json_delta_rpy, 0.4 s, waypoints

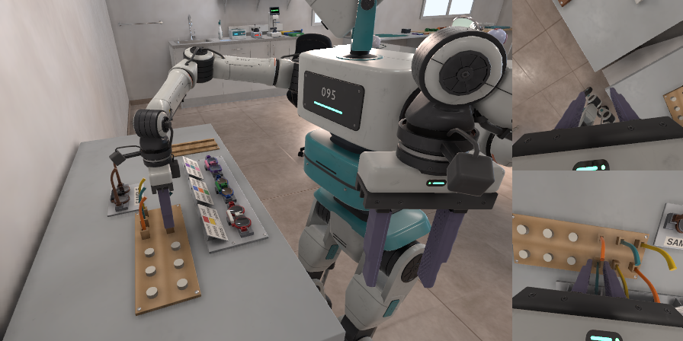R 530 -133 49, 3 0 -100, -14 -99 0, 27. L 320 370 220, 0 0 -100, 87 -50 0, 60. Base. Camera 604 541 534, -39 -79 -48, -89 46 -3

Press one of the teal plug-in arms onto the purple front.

{"right": {"position": {"x": 0.1, "y": 0.0, "z": 0.2}, "grip": 0.03}, "left": {"position": {"x": 0.0, "y": 0.1, "z": -0.1}}}
